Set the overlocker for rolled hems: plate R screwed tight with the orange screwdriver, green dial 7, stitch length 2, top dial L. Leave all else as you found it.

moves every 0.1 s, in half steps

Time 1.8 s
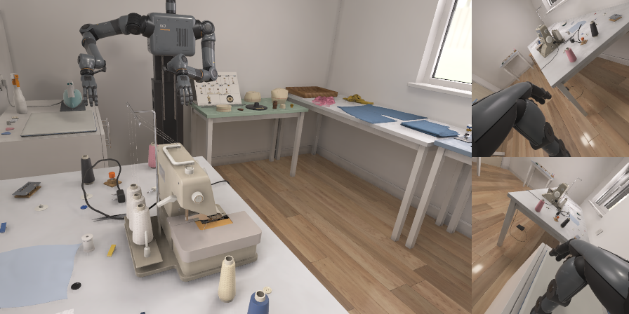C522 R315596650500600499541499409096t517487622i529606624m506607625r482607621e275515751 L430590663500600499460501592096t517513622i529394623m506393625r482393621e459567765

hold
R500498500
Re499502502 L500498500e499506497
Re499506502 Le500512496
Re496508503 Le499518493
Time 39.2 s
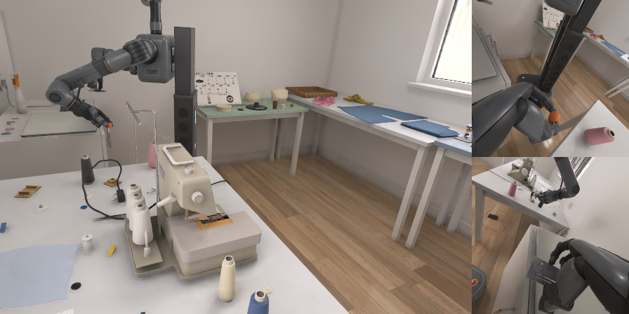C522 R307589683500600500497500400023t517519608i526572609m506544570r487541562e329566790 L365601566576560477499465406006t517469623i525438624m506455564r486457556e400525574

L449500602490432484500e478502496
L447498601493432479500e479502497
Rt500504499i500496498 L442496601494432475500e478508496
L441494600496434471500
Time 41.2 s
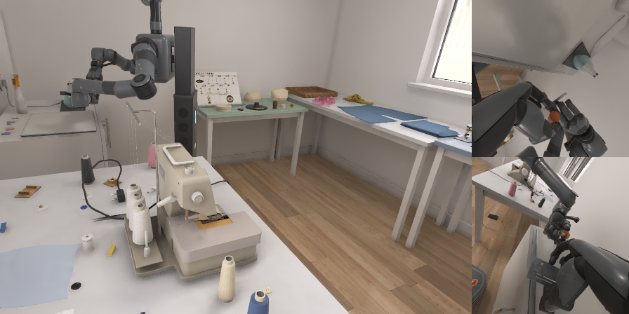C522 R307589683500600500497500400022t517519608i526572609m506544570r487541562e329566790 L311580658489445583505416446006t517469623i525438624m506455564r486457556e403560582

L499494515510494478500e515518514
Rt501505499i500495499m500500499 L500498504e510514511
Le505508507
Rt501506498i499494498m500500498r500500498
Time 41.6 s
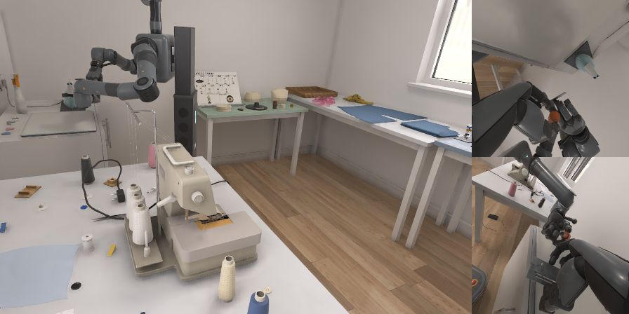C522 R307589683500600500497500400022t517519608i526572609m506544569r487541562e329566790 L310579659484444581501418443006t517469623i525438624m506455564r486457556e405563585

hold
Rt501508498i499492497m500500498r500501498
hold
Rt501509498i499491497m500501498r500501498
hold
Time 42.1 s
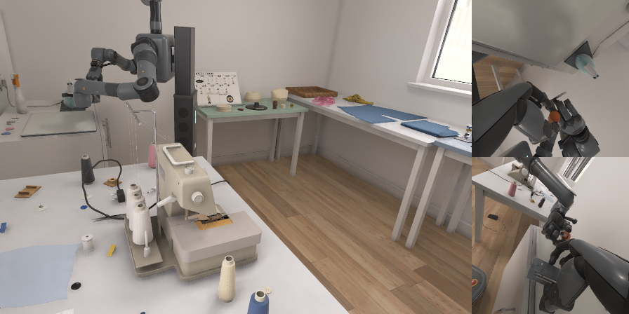C522 R307589683500600500497500400022t516519608i526572609m506544567r487542559e329566790 L310579659484444581501418443006t517469623i525438624m506455564r486457556e405564585

Rt502510497i499490496m500501498r500500498 B498500499
B494500497
L502500501 B490500494
B486500491
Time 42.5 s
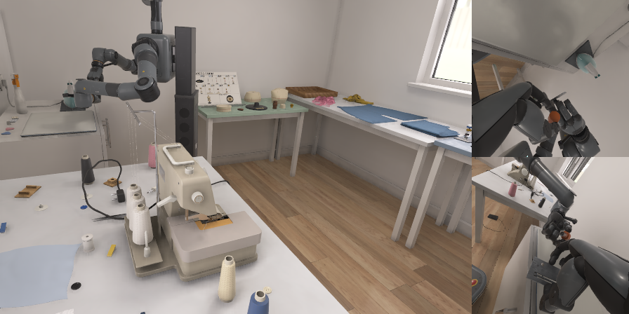C522 R308589684500600500496500400022t516519608i526572609m506545565r487542557e332566791 L312579660485444581501418443006t517469623i525438624m506455564r486457556e406564585

B482500488
B477500486
Rm500500499r500501499 B474500483
B470501481
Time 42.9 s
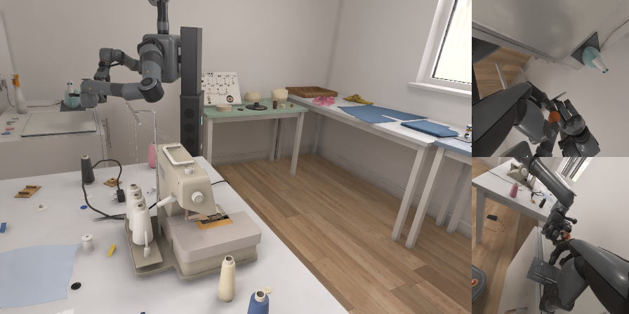C522 R317589688500600500492500400022t516519608i526572609m506545565r486542557e345566793 L320579663488444582498418443006t517469623i525438624m506455564r486457556e411564585

B466501479
B462501478
B459501477
B455501474
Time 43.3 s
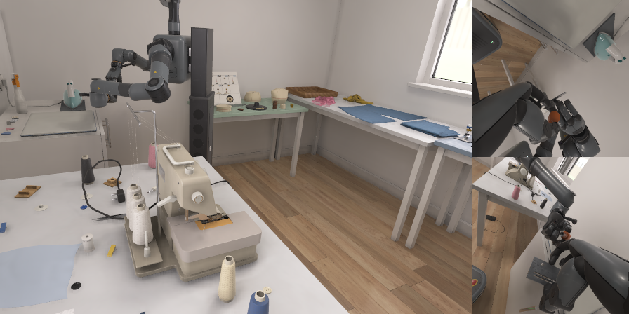C522 R330589692500600500486500401022t516519608i526572609m506545564r486543557e367566797 L331579668493444582495418443006t517469623i525438624m506455564r486457556e419564584

B452501472
B449501470
B446502467
R502498501 B444502465
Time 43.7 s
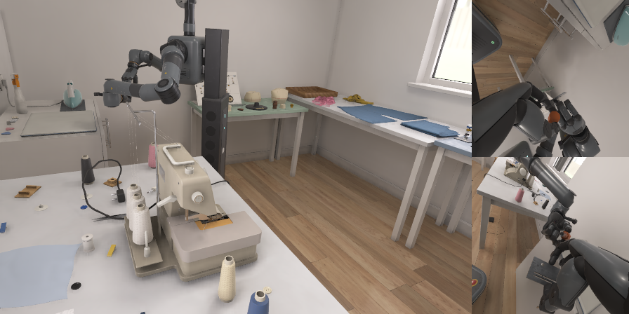C522 R354589698500600500476500403022t516519608i526572609m506545564r486543557e398566798 L353579674501444583490418444006t517469623i525438624m506455564r486457556e430564582

B441502465
B437502464
L503498499 B436502462
B433503460
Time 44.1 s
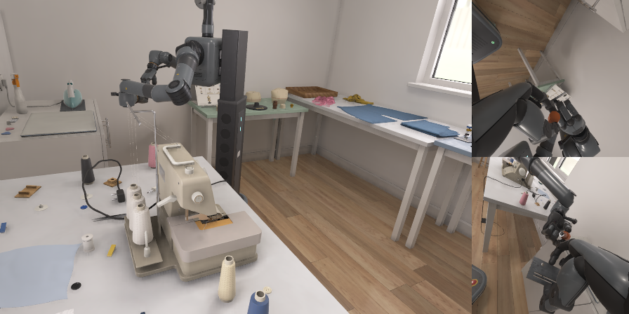C522 R380589702500600500466500406022t516519608i526572609m506545564r486543557e435565797 L376579678511444582483418446006t517469623i525438624m506455564r486457556e443564578

R500500500 B431503459
B429503458
L500500500 B427503458
B427503457
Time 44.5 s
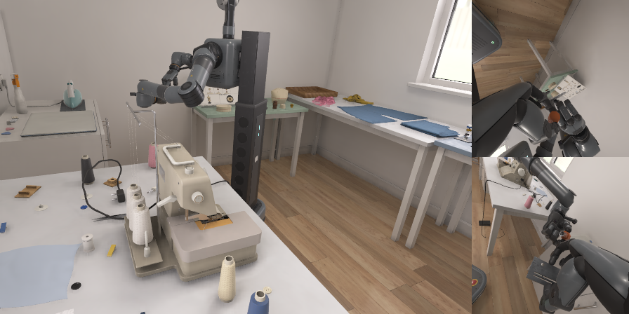C522 R411589703500600500454500411022t516519608i526572609m506545564r486543557e478566790 L404579680521444580477418448006t517469623i525438624m506455564r486457556e457564572

B426503456
L500500500498500499500 B424503455
B424504455
L501500498 B423504454
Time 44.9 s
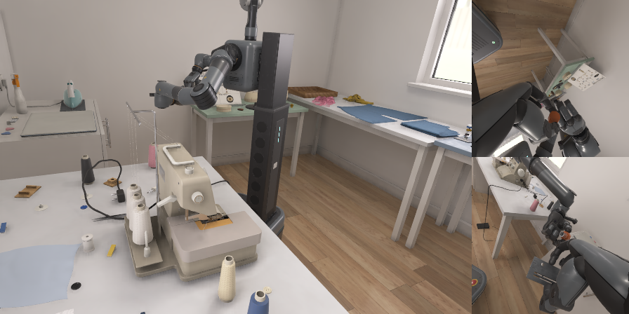C522 R444589700500600500442500418022t516519608i526572609m506545564r486543557e521566777 L434579678532444577470417453006t517469623i525438624m506455564r486457556e472563563

B423504456
B423503457
B424503457
B424504455
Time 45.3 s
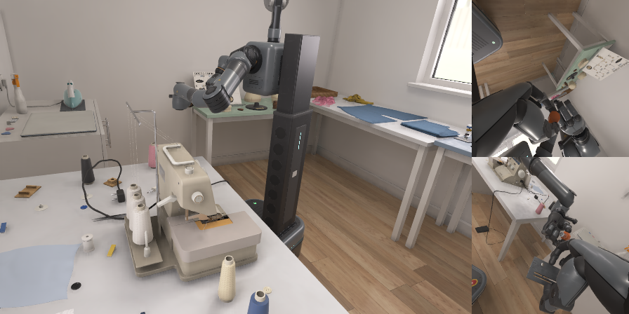C522 R476589692500600500432500427022t516519608i526572609m506545564r486543557e563566757 L463579671542444572464417457006t517469623i525438624m506455564r486457556e485563553

B425504454
B426504457
B427503459
B428503459
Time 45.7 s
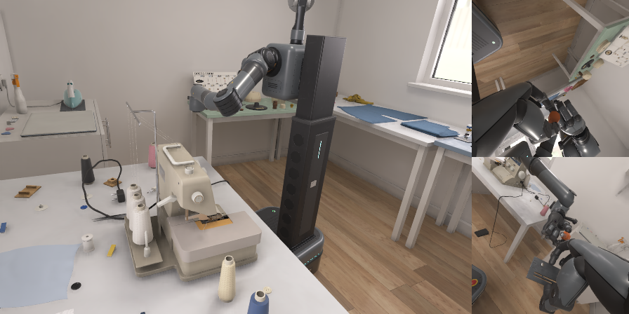C522 R507589680500600500423500437022t516519608i526572609m506545564r486543557e602566733 L491579661551444565458417463006t517469623i525438624m506455564r486457556e497563541

B430503459
B432503459
B433503461
B436503463
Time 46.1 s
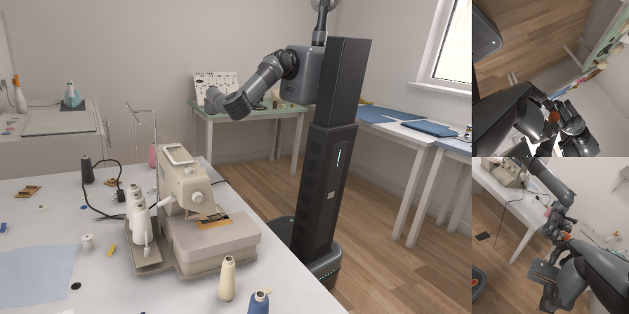C522 R533589666500600500415500447022t516519608i526572609m506545564r486543557e634566706 L515579649559444559454417468006t517469623i525438624m506455564r486457556e506563529

B437503465
Rt501507499i500494499 B440502467
Rt500504500 B442502469
Rt499496502i500500503m500499511r500497510 B508500504
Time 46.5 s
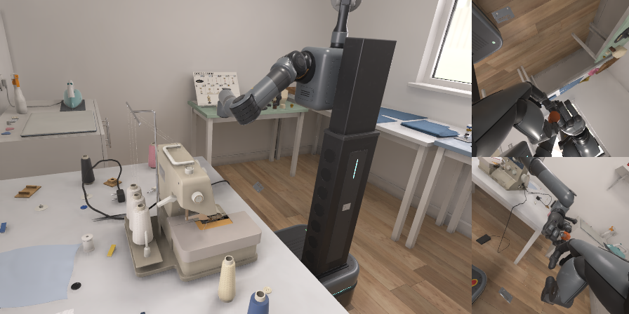C522 R554589650500600500410500456005t518531606i525561606m506545564r486543557e659565679 L535579635565444552450417473006t517469623i525438624m506455564r486457556e512563517

Rt499499502i500499503
Rt499501501i500498502
Ri500496501
Rt500504500i500496500
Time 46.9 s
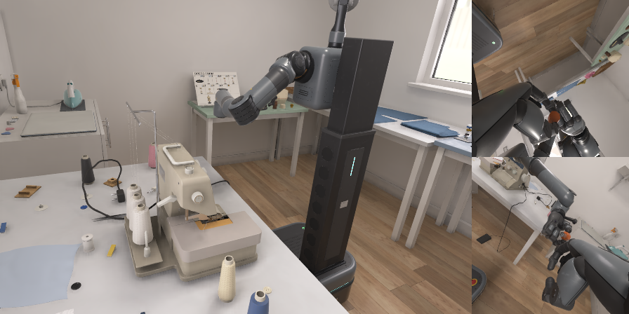C522 R544591659501600498412500453004t517531607i525559609m506544575r487540566e650566689 L525582644562444556451417472006t517469623i525438624m506455564r486457556e510565522

Rt500504500i499495500
Ri499495500
Rt500503500i499495500
Rt500504500i500496500
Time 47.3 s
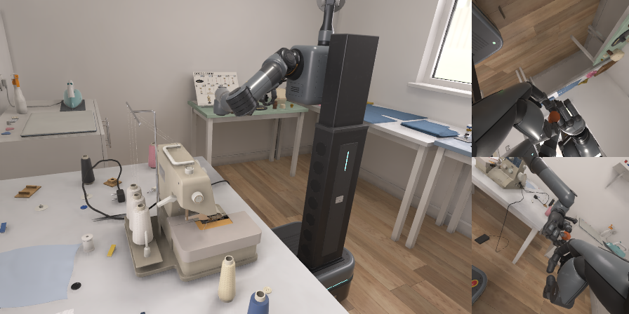C522 R548589658499600499411499455000t517535607i524553609m506544575r487540566e655566688 L529579643564445554451417473006t517469623i525438624m506455564r486457556e513560517

Rt500504500 Lt504488497i499512496
R489500519498500499500t500504500 L489500519498500499500 B500500500
Rt500504500
R483520545492502498500t500504500 L479518548
